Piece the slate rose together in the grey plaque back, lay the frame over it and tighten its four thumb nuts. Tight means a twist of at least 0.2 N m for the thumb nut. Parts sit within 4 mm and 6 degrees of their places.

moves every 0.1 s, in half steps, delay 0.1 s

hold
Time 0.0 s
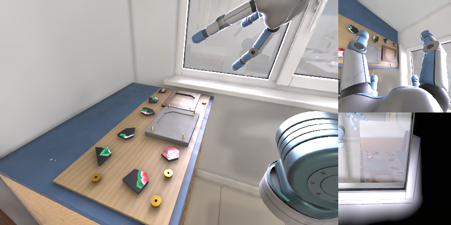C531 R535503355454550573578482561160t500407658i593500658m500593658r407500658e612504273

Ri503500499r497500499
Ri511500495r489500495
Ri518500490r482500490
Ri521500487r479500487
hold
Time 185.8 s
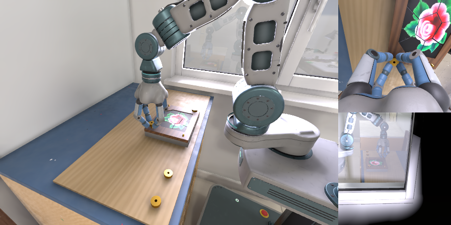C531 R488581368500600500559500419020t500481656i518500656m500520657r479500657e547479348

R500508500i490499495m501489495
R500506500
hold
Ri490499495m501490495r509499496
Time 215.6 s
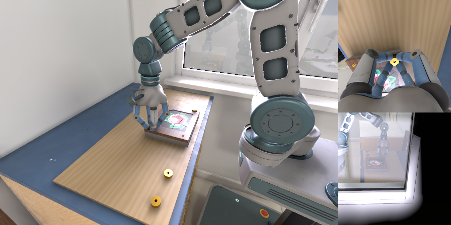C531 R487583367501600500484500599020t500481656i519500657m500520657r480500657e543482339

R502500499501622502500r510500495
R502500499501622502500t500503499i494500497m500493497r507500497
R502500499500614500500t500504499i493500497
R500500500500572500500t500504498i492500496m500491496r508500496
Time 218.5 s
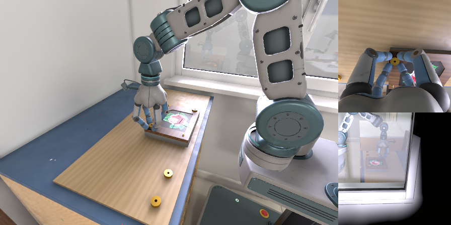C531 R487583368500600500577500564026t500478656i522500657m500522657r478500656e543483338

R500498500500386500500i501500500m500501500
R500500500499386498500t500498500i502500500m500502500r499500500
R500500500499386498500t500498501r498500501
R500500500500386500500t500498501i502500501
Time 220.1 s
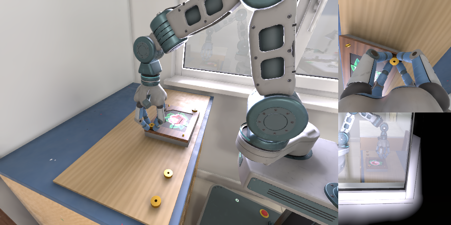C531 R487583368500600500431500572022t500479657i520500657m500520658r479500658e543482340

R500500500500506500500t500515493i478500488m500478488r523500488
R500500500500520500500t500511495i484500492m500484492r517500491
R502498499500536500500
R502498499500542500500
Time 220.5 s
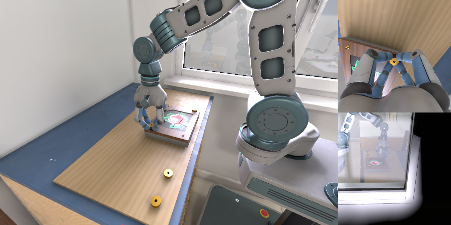C531 R487583368500600500439500579020t500480657i519500656m500519657r480500657e543482340

R500500500500544500500m500484491r518500491
R500500500500544500500
R500500500500544500500t500511495i482500491m500481490r520500490
R500500500500544500500t500513494i479500489m500479488r522500488
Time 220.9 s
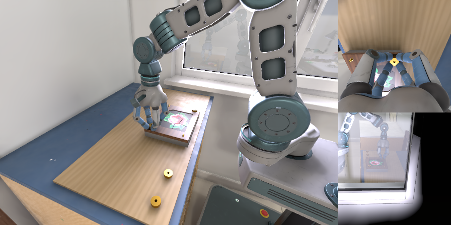C531 R487583368501600500467500594019t500481656i519500656m500519657r480500657e543482340

R500500500500544500500t500515492i477500487m500476486r524500486
R500500500500544500500
R500500500500544500500t500514493
R500500500500534500500
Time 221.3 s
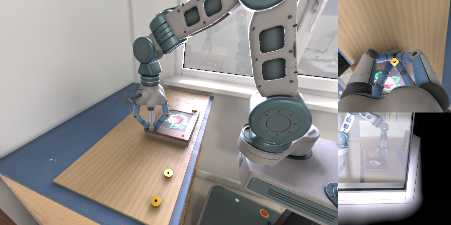C531 R487583368501600500498500600019t500481656i518500656m500519657r480500657e543482339

R500500500500522500500
R500500500501518502500
R500500500501518502500
R500500500500516500500
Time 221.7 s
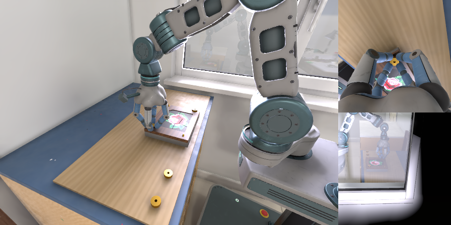C531 R487583368500600500514500599019t500481656i518500656m500519657r480500657e543482339

R500500500500516500500
R502500499500516500500
R502500499500518500500
R502500499500518500500
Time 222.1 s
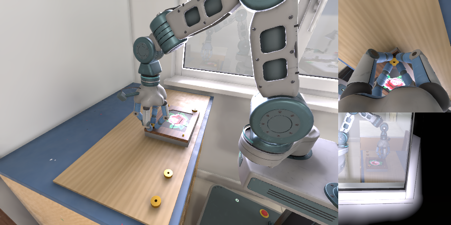C531 R487583368500600500524499597019t500481656i518500656m500519657r479500657e543483339

R502500499500516500500
R502500499500514500500
R502500499500518500500
R502500499500528500500
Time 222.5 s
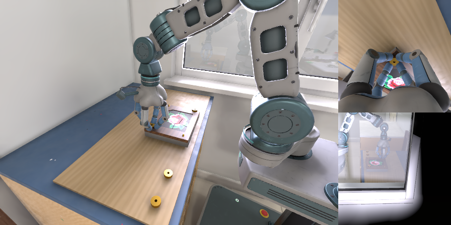C531 R487583368500600500535499594019t500481656i518500656m500519657r480500657e543483339

R502500499500538500500
R500500500500542500500
R500500500500544500500
R500500500500546500500
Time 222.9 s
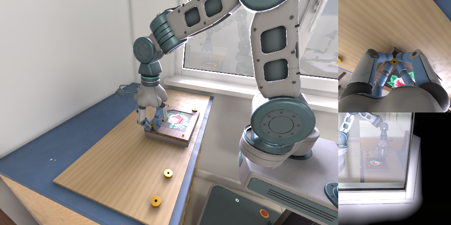C531 R487583368500600500558499581019t500481656i518500656m500519657r480500657e543483339

R500500500500544500500
R501500497500534500500
R501500497500522500500
R499500498500516500500m499476486
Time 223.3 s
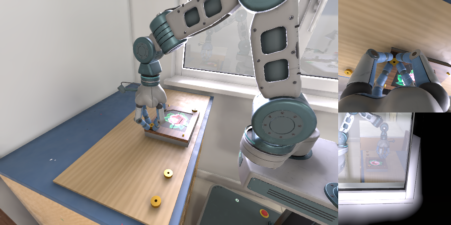C531 R487583368501600500578499563019t500481656i518500656m500519657r480500657e543483338

R500500500500514500500m499476486
R500500500500514500500m499476486
R500500500500516500500i478501487m499476486r524501486
R500500500500526500500i478501487m498476486r524501486
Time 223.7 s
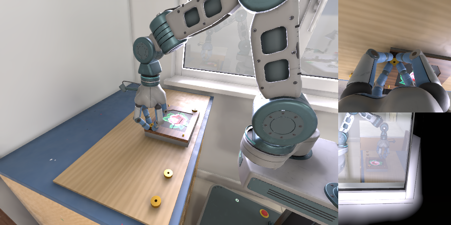C531 R487583368501600500583499556019t500481656i518500656m500519657r480500657e543483338

R499500498501536502500i478501487m498476486
R499500498501532502500i478501487m498476486
R500500500500522500500i477501487m498476486
R500500500500518500500i477501487m498476486r524501487
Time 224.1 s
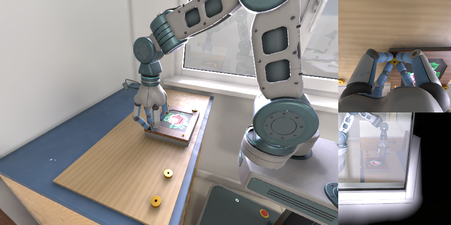C531 R487583368500600501593500536019t500481656i518500657m500519657r480500656e543483338

R500500500500518500500i477501487m498476486r524501487
R500500500500516500500i477501487m498476486r524501487
R500500500500496500500i477501487m498476486r524501487
Ri477501486m498476485r525501486
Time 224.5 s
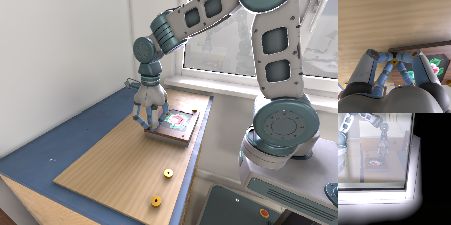C531 R487583368501600500596499528019t500481656i518500656m500519657r480500657e543483338

Ri477501486m498476485r525501486
Ri477501486m498475485r525501486
Ri477501487m498476486r525501486
Ri476501486m498474485r526501485
Rt500515492i475501485m498474484r527501484
Ri475501485m498474484r527501484e501494508
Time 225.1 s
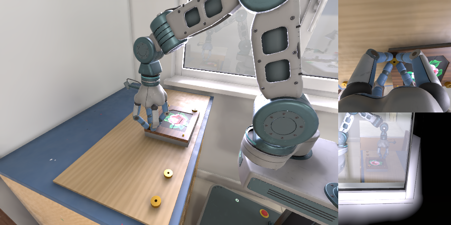C531 R487583368500600500595500532019t500481656i518500656m500519657r480500657e543483338

Rt500511495i481501490m498480489r521501489
Rt500504499i493500497m499493497r507500497
R499498498500500500500t500499500i501500500m500501500r499500500
R500490496501498502500t500497500i503500500m500503500r497500500
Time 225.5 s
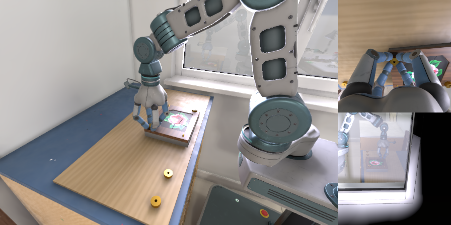C531 R487583368500600500595500532022t500480657i519500657m500520657r479500657e543482339

R502480490503492507500t500495500i505500500m500505500r495500500
R506466475510472517500t500493500i508500500m500507500r493500500
R508456459517452527500r495500500
R511454442527432536500i504500500
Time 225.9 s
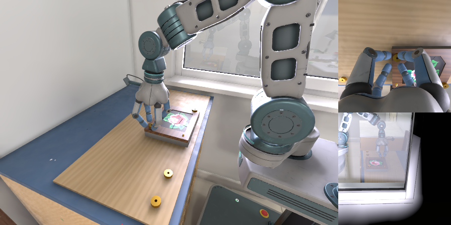C531 R488577363488599506586508551035t500473657i527500657m500527657r473500657e554479332

R513456432537422538500
R515460427545418537500
R514464425549418530500
R512474420548418518500
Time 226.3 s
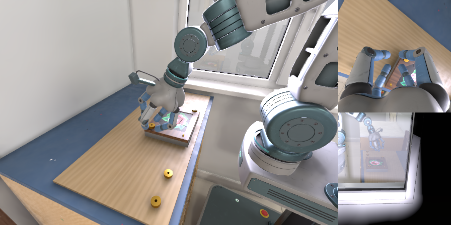C531 R490568348455587518540502591038t500472657i528500657m500529657r472500657e581479317

R511486414546416503500
R510496412543414494500e547508507
R511502409540412486500e527504512
R509510413538414476500e494494501
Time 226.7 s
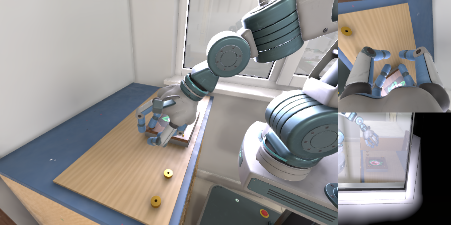C531 R492566332446583514487475596038t500472657i528500657m500529657r472500657e591480316

R508518415533416467500e462484484
R505530423528418454500e428486487
R503538430522420446500
R501544434514420443500
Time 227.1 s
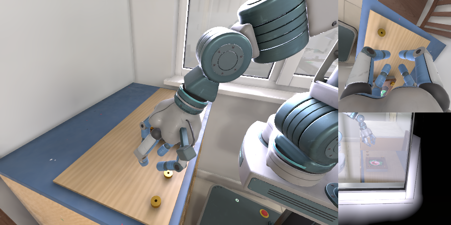C531 R494572313469595505422471556038t500472657i528500657m500529657r472500657e579478315

R500546438506422447500
R501548453501438460500
R502548471498460472500
R502538486498480486500
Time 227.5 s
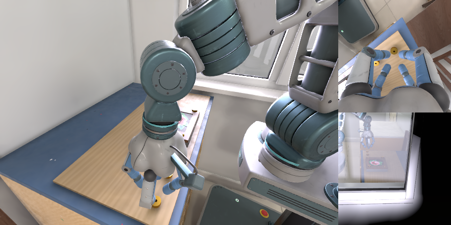C531 R495581303496600501401496516038t500472657i528500657m500529657r472500657e561479314

R500526496
R500514500
hold
hold
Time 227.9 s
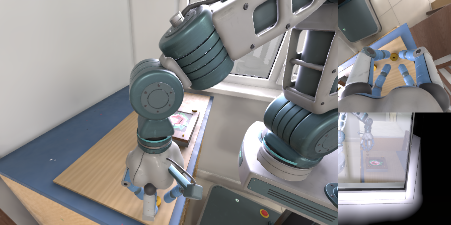C531 R495586301500600500401500511038t500472657i528500657m500529657r472500657e554481314

hold
hold
R500504500
R500508500500498500500
R501512502
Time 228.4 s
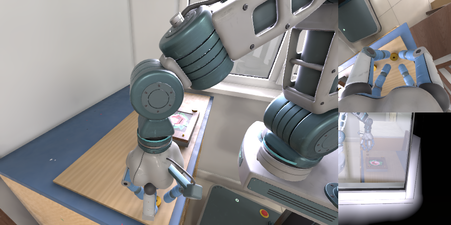C531 R495586302500600500401500511038t500472657i528500657m500529657r472500657e554481314

R501512502
R501510502
R500510500
R500510500
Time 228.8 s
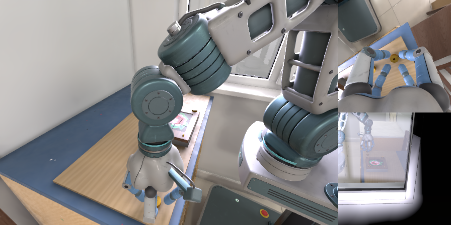C531 R496589302500600500401500510038t500472657i528500657m500529657r472500657e553481313

R500510500
R500512500
R500510500
R500506500
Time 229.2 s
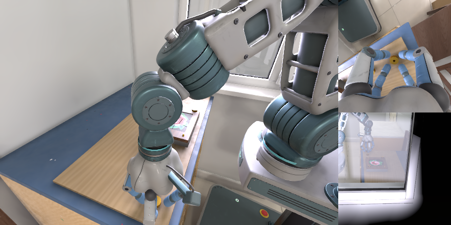C531 R495591302500600500401500510038t500472657i528500657m500529657r472500657e551482313

hold
hold
R501502502499500498500t500504500i495500500m500494500r505500500
Rt500501501i499500500m500498500r501500500
Rt500503499i494500498m500493498r506500498
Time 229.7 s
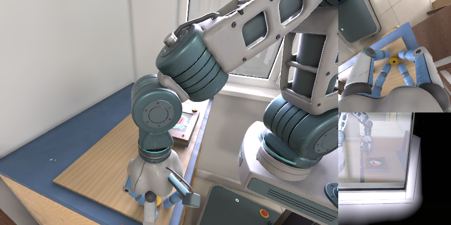C531 R495592302500600500401500510035t500474657i526500657m500528658r474500657e551482313

Rt500506497i489500496m500488495r511500496
Rt500508497i488500496m500487495r512500496
Ri492500497
Rt500503499r507500497
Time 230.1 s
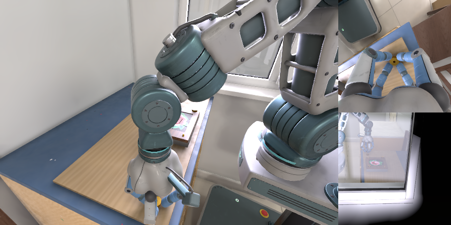C531 R496592302500600500401500510022t500478655i520500655m500519655r480500655e551482313

R500498500i493500497
R500488500
R501474502500498500500
R502456504500496500500
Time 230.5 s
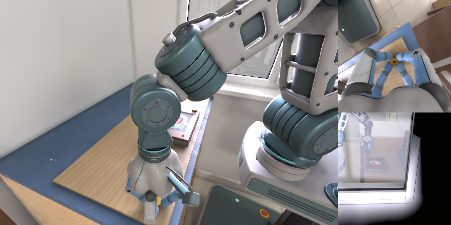C531 R496590302501600500401501510022t500479655i520500655m500519655r480500655e552481314

R502442510500490500500
R508446527500468500500
R518460549500444500500
R525476570500420500500e537490529
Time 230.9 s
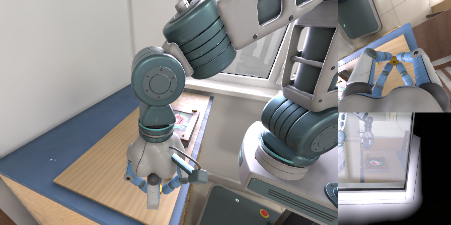C531 R497580306500600500400500493022t500479655i520500655m500519655r480500655e560479318

R531484583500404500500e538492531
R535490587500398500500
R533494588502396499500
R533498588502394499500
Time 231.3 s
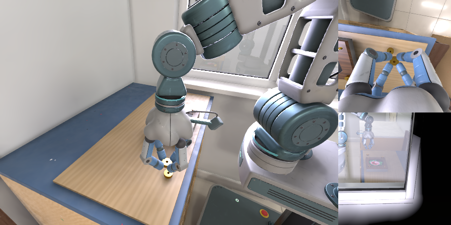C531 R504576323499600499427499431022t500479655i520500655m500519655r480500655e568478325

R533502588502394499500
R534506590502396499500
R533508588502398499500
R531510583502402499500e516508530
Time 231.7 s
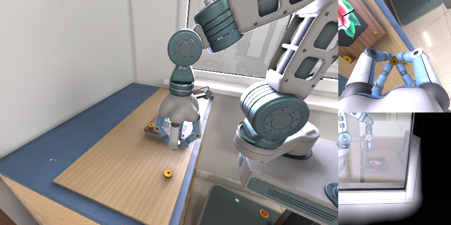C531 R511577342500600499496499400022t500479655i520500655m500519655r480500655e575479334

R528510575502410499500e506504508
R520510554502434499500e496500491
R513508534502460499500e489498485
R507504515500480500500e493498490
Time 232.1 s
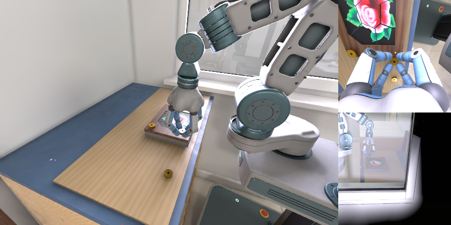C531 R516579356500600499550499413022t500479655i520500655m500519655r480500655e574479334

Re498500495
R500498500502500499500
hold
R500500500m500495498
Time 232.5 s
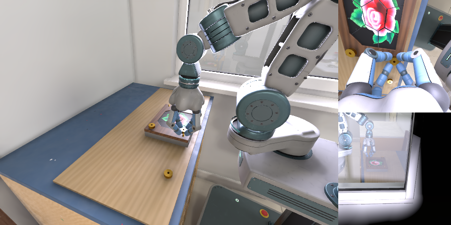C531 R516580357500600500554500416022t500479655i520500655m500519655r480500655e574479333

hold
R502502499
R502504499
R502506499e494498492
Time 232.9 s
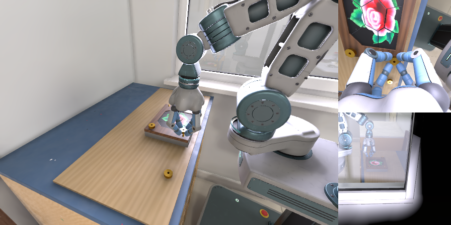C531 R516580357501600500554500416022t500479655i520500655m500519655r480500655e574479333

R500508500e491498489
R499508498e490498493
R500508500e491498495
R501508502e491498495
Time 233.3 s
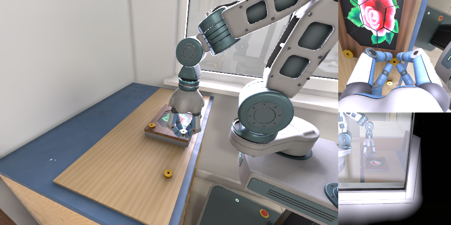C531 R516581356501600500554500416022t500479655i520500655m500519655r480500655e573479332

R500508500e492498497
hold
R498504501
hold
R500500500
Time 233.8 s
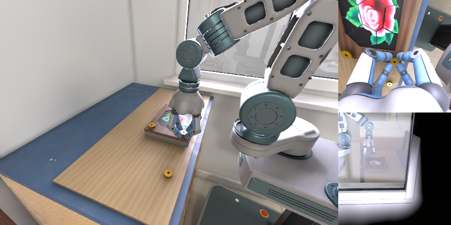C531 R517583356501600500554500416021t500479655i520500655m500520655r480500655e571478331

hold
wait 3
Rr507501497
R498500501500514500500r507501497
R498500501500556500500r507501497e481496473
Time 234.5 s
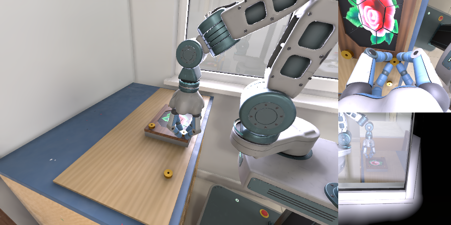C531 R517582356501600500554500416021t500479655i520500655m500519655r480500655e571478331

R497500499500594500500r507501497e472494458
R499500498501612502500i492501496m500494497e480496465
R498500501501616502500i492501496r506501497
R498500501500616500500i492501496r506501497
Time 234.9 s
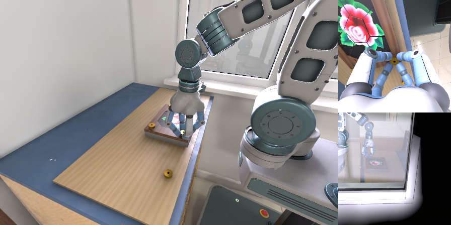C531 R516582356500600500489500401021t500479655i520500655m500519655r480500655e567477324

R498500501500616500500i492501496r507501497
R498500501500616500500i492501496m501495498r506501497
R498500501500614500500i492501496m501495498r506501497
R498500501500614500500i492501496m501495498r506501497
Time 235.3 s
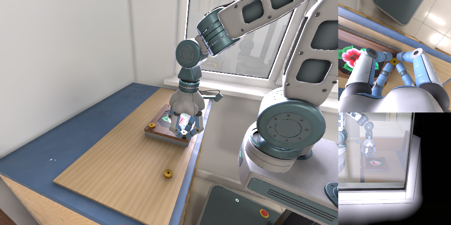C531 R516582356500600500425500434021t500479655i520500655m500519655r480500655e567478324

R498500501500616500500i493501497m501495498r507501497
R498500501498616501500i493501497m501495498r507501497
R500500500498614501500i493501497m501495498r507501497
R500500500500614500500i493501497m501495498r507501497
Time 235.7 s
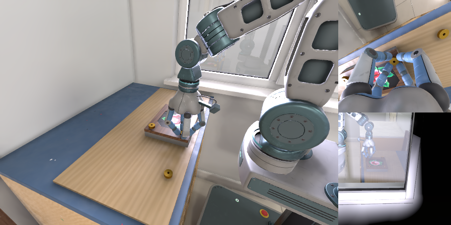C531 R516582357500600500401500512021t500478655i520500655m500519655r480500655e567478324

R500500500500616500500i493501497m501495498r507501497
R500500500500616500500i493501497m501495498r507501497
R500500500498614501500i493501497m501495498r507501497
R498500501498614501500i493501497m501495498
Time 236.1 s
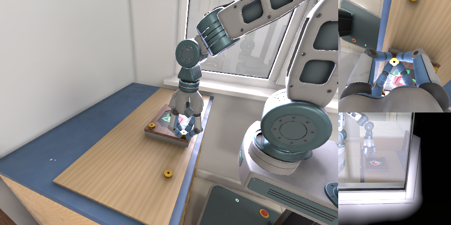C531 R516582357500600500452500588022t500479655i520500655m500519655r480500655e567478324

R498500501500614500500i493501497m501495497r507501496
R500500500500616500500i493501497m501495497r508501496
R500500500500616500500i493501497r508501496
R500500500500614500500i494501497r508501497
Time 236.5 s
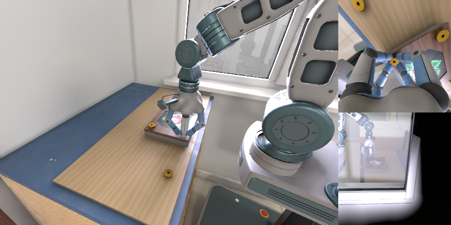C531 R516583357500600500534500594022t500479655i520500655m500519655r480500655e566478324

R500500500500614500500i493501497r508501497
R500500500500616500500i493501497r508501497
R500500500500616500500i493501497r508501496
R499500498500614500500i493501497r508501496
